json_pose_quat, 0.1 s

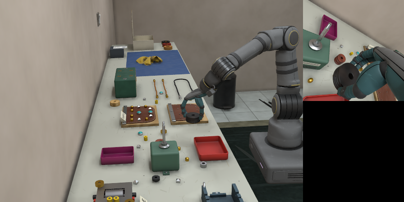R 438 100 172, 0 0 -100, 85 -53 0, 47, tips 13 9 105, 20 69 105, 5 69 105. Base. Camera 544 1306 691, 3 -93 -35, -100 -2 -4
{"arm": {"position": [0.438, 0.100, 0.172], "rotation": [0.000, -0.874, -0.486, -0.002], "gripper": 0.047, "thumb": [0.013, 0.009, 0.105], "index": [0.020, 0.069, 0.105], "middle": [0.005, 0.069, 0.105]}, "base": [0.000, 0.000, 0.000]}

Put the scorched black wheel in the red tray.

{"arm": {"position": [0.397, 0.079, 0.128], "rotation": [0.000, -0.909, -0.416, -0.002], "gripper": 0.032, "thumb": [0.012, 0.026, 0.102], "index": [0.019, 0.061, 0.104], "middle": [0.005, 0.058, 0.103]}}
